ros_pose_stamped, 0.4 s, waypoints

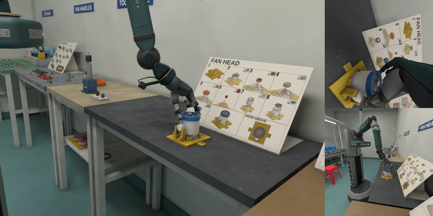R 631 -96 90, 22 -47 -85, 89 45 -2, 52, tips 15 1 125, 16 92 125, 6 44 74. Base. Camera 321 -860 343, 26 93 -27, 97 -26 4
pose: {position: {x: 0.6310, y: -0.0957, z: 0.0898}, orientation: {x: 0.500, y: 0.823, z: -0.149, w: 0.225}}
gripper: {position: 0.0520}
thumb: {thumb_x: 0.0150, thumb_y: 0.0010, thumb_z: 0.1246}
index: {index_x: 0.0155, index_y: 0.0922, index_z: 0.1255}
middle: {middle_x: 0.0065, middle_y: 0.0437, middle_z: 0.0736}
base: {forward: 0.0000, left: 0.0000, turn_left: 0.000}

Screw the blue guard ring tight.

pose: {position: {x: 0.6297, y: -0.0942, z: 0.0892}, orientation: {x: 0.384, y: 0.820, z: -0.196, w: 0.376}}
gripper: {position: 0.0521}
thumb: {thumb_x: 0.0151, thumb_y: 0.0003, thumb_z: 0.1245}
index: {index_x: 0.0156, index_y: 0.0923, index_z: 0.1254}
middle: {middle_x: 0.0065, middle_y: 0.0437, middle_z: 0.0738}
